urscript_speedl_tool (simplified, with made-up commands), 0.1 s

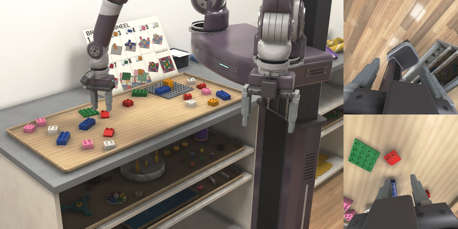R -262 675 1608, 0 100 1, 96 0 -27, 44. L 219 462 997, 0 100 -1, -94 0 35, 94. Base. Camera 742, 0 40 92, 100 1 0

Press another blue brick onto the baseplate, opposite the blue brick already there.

right: speedl(in_tool([-0.245, -0.113, 0.006, -0.01, 0.02, -0.44]), a=5)
right: rq_move(134)
left: speedl(in_tool([0.000, 0.000, 0.000, 0.00, 0.00, 0.00]), a=5)
left: rq_move(0)
set_base([0.000, 0.000, 0.00])
